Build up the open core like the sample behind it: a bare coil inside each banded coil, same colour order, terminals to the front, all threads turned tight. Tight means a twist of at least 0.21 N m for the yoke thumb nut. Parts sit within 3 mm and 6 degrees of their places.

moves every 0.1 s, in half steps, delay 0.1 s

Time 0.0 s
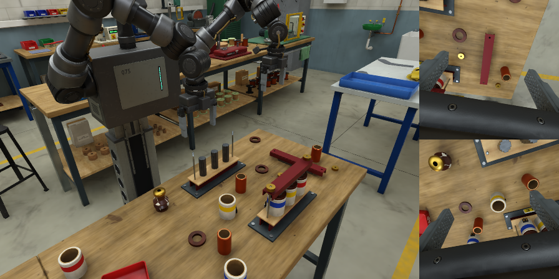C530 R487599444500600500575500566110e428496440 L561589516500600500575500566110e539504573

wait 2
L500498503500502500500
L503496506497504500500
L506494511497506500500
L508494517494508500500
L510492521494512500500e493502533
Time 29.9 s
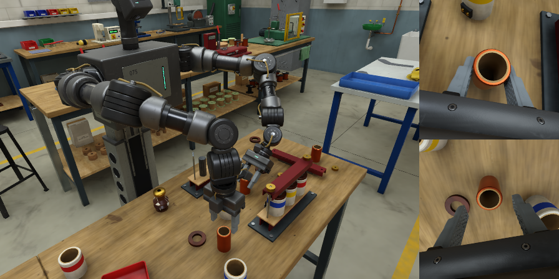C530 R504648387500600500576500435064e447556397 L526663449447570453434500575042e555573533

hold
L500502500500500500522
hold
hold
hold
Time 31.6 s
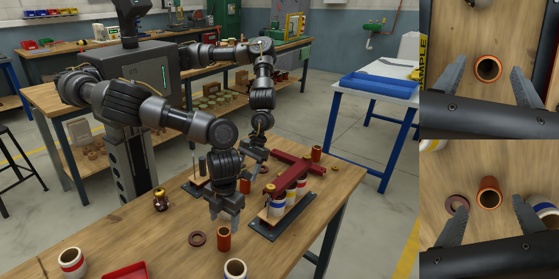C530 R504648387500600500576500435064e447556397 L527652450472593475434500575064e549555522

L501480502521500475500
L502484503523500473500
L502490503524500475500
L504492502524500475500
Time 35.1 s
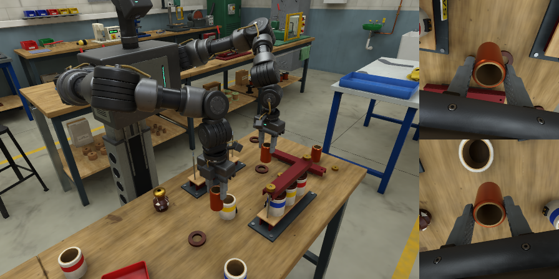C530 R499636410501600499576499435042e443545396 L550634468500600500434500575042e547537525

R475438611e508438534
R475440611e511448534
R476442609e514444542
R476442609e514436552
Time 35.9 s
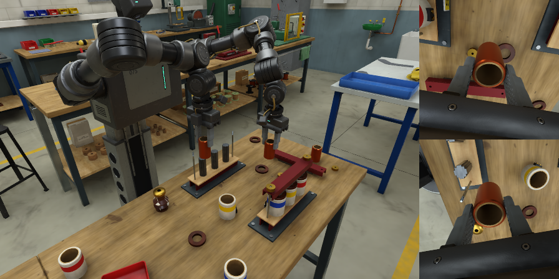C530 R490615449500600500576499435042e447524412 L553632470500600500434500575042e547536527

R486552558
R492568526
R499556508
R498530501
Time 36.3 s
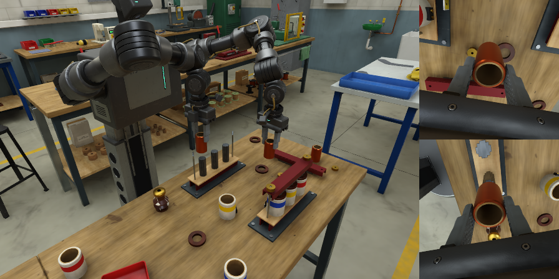C530 R487621464500600500576500435042e454528418 L553632471500600500434500575042e547536527

R498510501
hold
hold
hold
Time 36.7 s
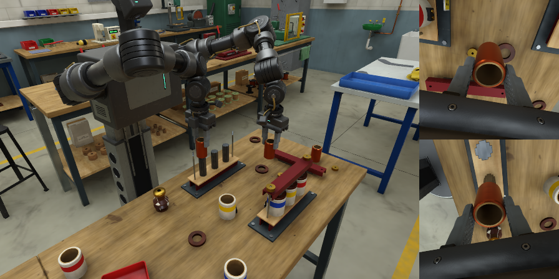C530 R487625465500600500576500435042e456531417 L553632470500600500434500575042e547536527

R502504499
R500508500
R498512501
R498512501
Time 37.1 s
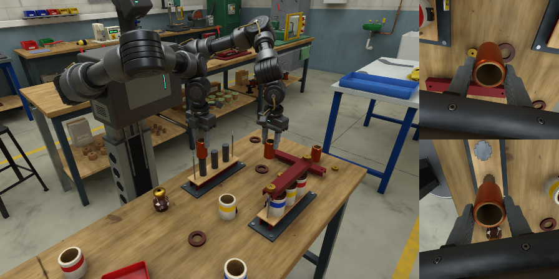C530 R487626464500600500576500435042e456532417 L553632470500600500434500575042e547536527

R500516500
R500520500
R500534500
R498548501
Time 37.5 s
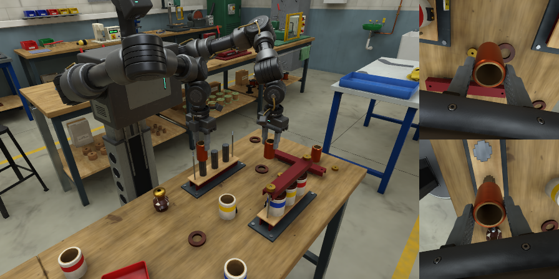C530 R487629464500600500576500435042e457534417 L553632470500600500434500575042e547536527

R497562500
R498564501
R500560500
R498550501
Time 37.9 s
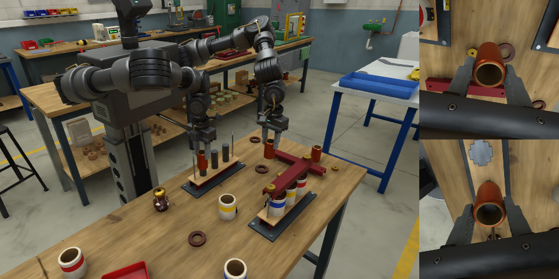C530 R487640464500600500576500435042e460543417 L553632470500600500434500575042e547536527

R499534498
R498518501
Re501500502
hold
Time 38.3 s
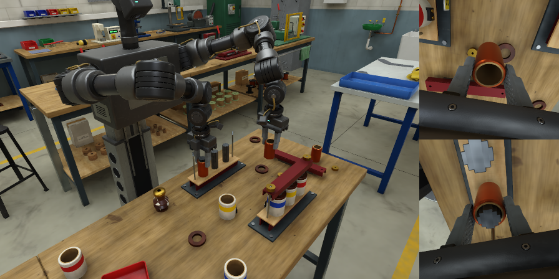C530 R487648464500600500576500435042e462549417 L553632470500600500434500575042e547536527

hold
R498500501500500500513
hold
hold
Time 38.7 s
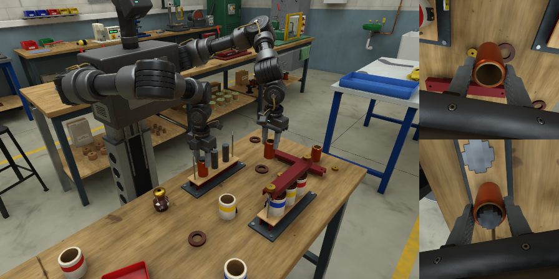C530 R487648464500600500576500435042e462548418 L553632470500600500434500575042e547536527

hold
R500494500500500500526
R499464498
R496430495500504500500
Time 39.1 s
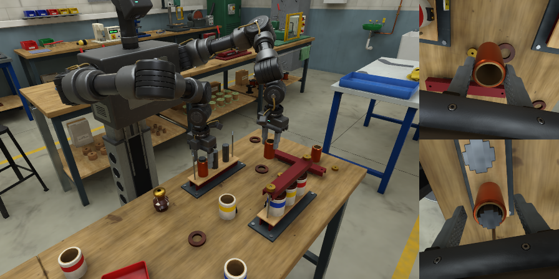C530 R487647465500600500576500435076e462548418 L553632470500600500434500575042e547536527

R478408477500520500500
R458408456500540500500 L492494503
R440422435500556500500e427440435 L467480512
R431442427500566500500e421454429 L438464523500498500500
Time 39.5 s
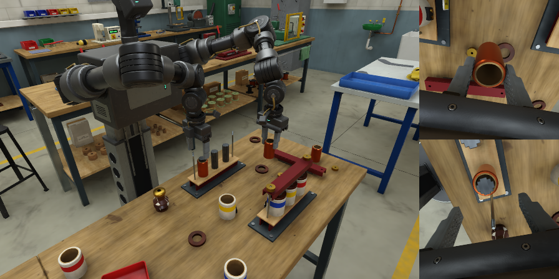C530 R483633461500600500568500426081e455537413 L553632471500600500434500575042e547536527

R425470421501570502500e419476428 L412448535500496500500
R423494423501574502500 L400440544
R422512421500574500500 L396438544500496500500
R425516421498572501500 L396442544501496502500
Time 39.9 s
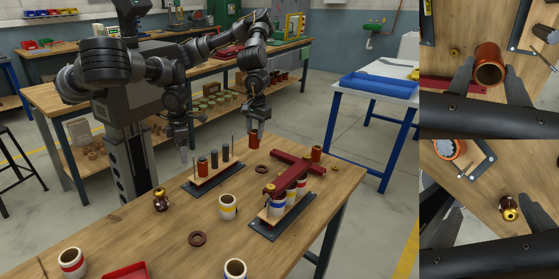C530 R468626444501600500522500403081e439532398 L536623478500600499433501574042e547529533

R425516419498574501500 L392446545501496502500
R425516421501572502500e405514441 L396458544501496502500e478458507
R423516420500572500500 L414500536500496500500e486484488
R425514421500572500500 L441544524e499520471
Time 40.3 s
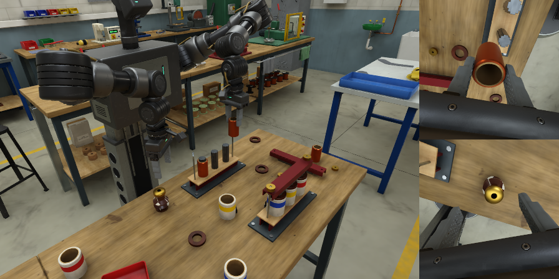C530 R455629431500600500479500402081e422535385 L519614485500600499431501572042e544521536

R426514420498574501500 L468566511501498502500e509542466
R428516419500572503500 L491556504e509538476
R428516419498572501500 L500532500
R425514421500572500500 L500512503
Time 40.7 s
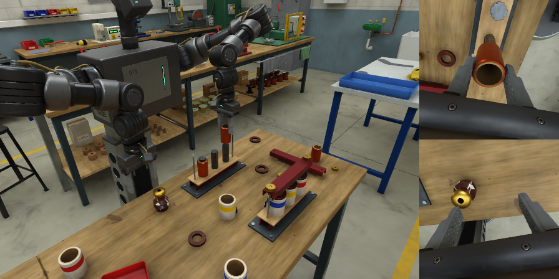C530 R439632413500600500432500427081e401539377 L511625488500600500430500571042e545526531

R423514423500572500500
R423514423500572500500
R425516421498572501500
R426516420498572501500e386528507
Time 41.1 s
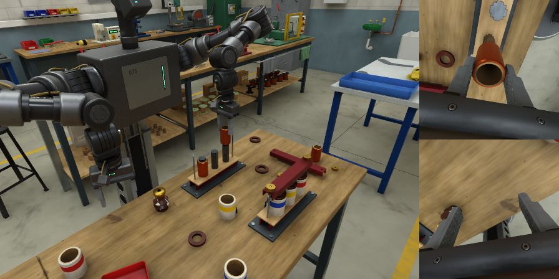C530 R426635400500600501408501462081e376545373 L511625488500600500430500571042e545527531

R426514420498572501500
R427514422498572501500
R425516421498572501500
R426520423500570500500
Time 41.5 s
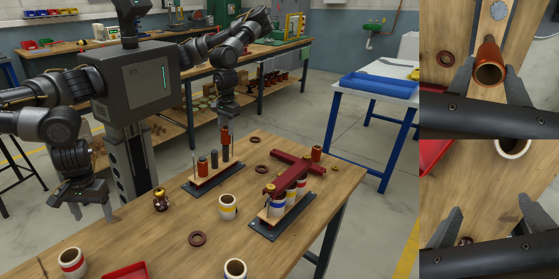C530 R411638383500600500401500516081e355552375 L511625488500600500430500571042e545527531

R433528430500564500500
R444536442498554501500
R464540462498536501500
R482540479498520501500
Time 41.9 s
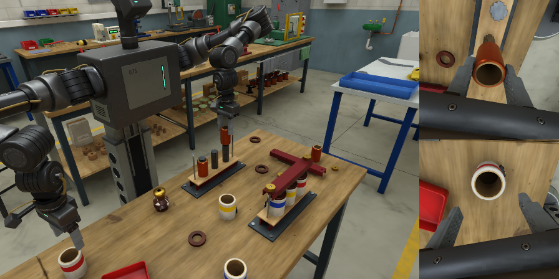C530 R398644370500600501416500554081e342559379 L511625488500600500430500571042e545527531

R494526492
hold
hold
hold
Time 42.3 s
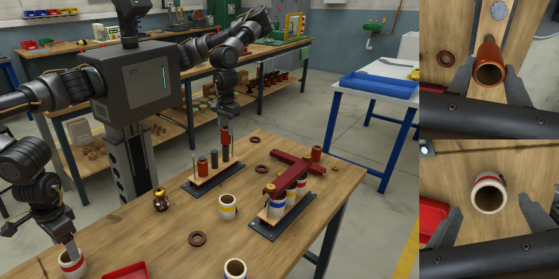C530 R397648368500600500419500558081e341561379 L511625488500600500430500571042e545527531

hold
R503528500 L500504500
R503554500 L500508500
R500562500 L500512500
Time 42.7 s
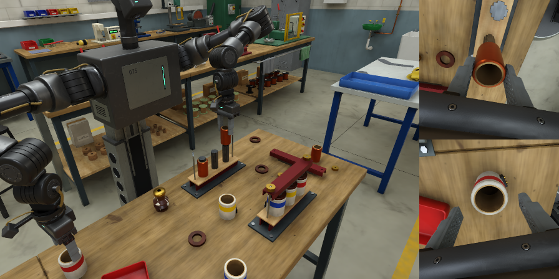C530 R397651368500600500419500558081e341561379 L511626488500600500430500571042e545527531

R499548498500500500464 L499512498
R500526500499500498500 L500514500
R500510503 L498520501
L500534503
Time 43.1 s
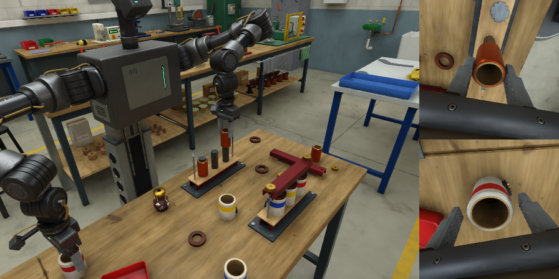C530 R397659368500600500418500558080e344564378 L511628488500600500430500571042e546529529

L498548501
R500500500 L502562499
L502566499
L501562502
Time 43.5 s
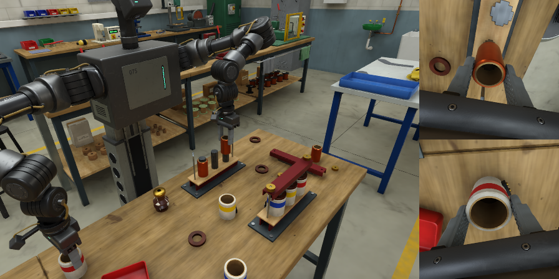C530 R397659368500600500418500558058e343564378 L511639488500600500430500571042e547536526

L500548503e505540486
L498532501e499520488
L498518501e501512494
Le498502497
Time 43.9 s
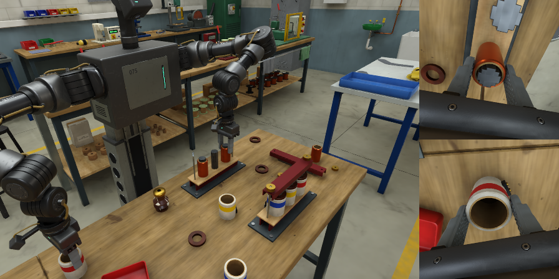C530 R397660368500600500418500558058e343564378 L511647488500600500430500571042e548545523

hold
hold
hold
R508468507500502500500 L500500500500500500513
R517436517500504500500
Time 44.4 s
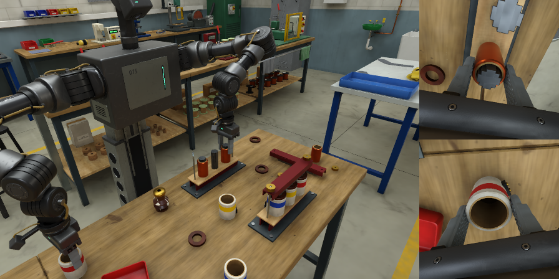C530 R397660368500600500418500558058e343564378 L511648488500600500430500571042e548545523

R537414537500510500500
R553414555500516500500
R564422567500520500500
R569428571500520500500e567444483
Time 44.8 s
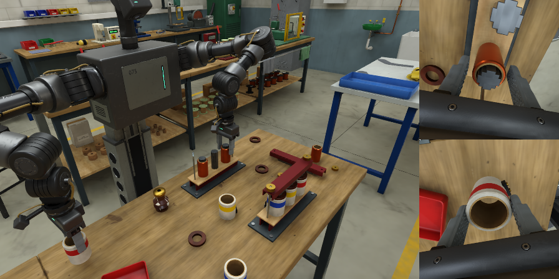C530 R403646374500600500422500563058e346560377 L510648488500600500430500571055e548545523

R573444573500520500500e584434483
R577456577500522500500e597436483 L500494500500500500510
R579474583503524500500e613448489 L501464502
R582484588503526500500 L503430500
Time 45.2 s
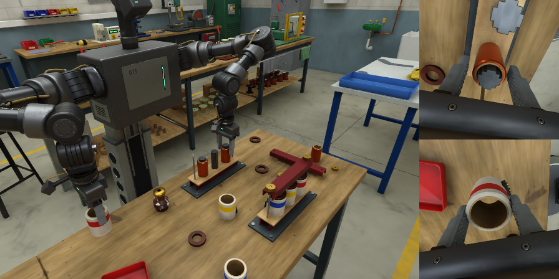C530 R416635388500600499431501573058e361549374 L511648488500600500430500571055e548545523

R582490588500526500500 L514402499
R584492587500524500500 L532398499500498500500
R585492589502524499500 L565416497500494500500
R584492587502524499500 L591450495500492500500
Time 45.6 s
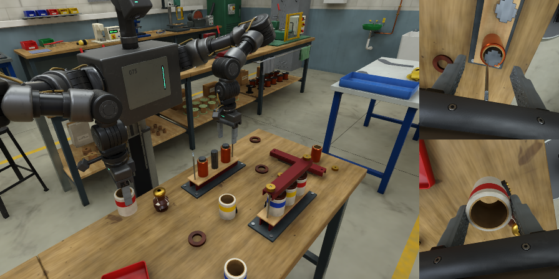C530 R430633402500600499443500582058e386542373 L512635488500600500430500571065e547533530

R579492581502524499500e621478533 L608496495500492500500
R569494571500520500500e609478537 L607534493500494500500
R553494555500516500500e580482531 L592562494500494500500
R537496540500512500500e558492524 L575568494502494499500
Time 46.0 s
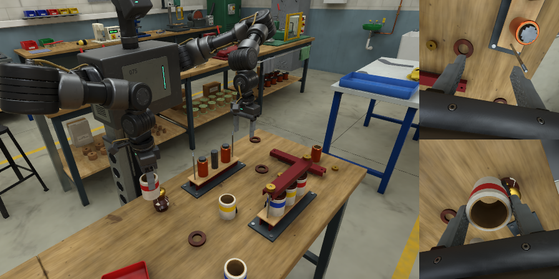C530 R447632420500600500458500591058e409538379 L532628487500600500426500567065e550532539

R520496520e529496513 L554558495
Re511498504 L535542497500498497500
L519524499
hold
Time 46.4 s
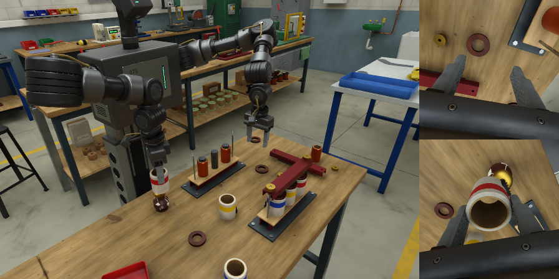C530 R452632425500600500463500593058e417537382 L544639486500600501424499565065e553540539

hold
hold
hold
B504500505
